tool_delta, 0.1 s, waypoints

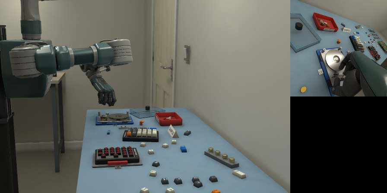R -176 338 1432, 1 100 0, 75 -1 -66, 12, tips 17 27 106, 17 66 107, 6 43 74, -10 40 66, -22 39 59. Base. Camera 1246, 0 20 98, 100 -1 0

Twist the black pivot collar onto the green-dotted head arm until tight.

R508493500500500440499t500501500i500500500m500500500r500500500l500500500 B500499500
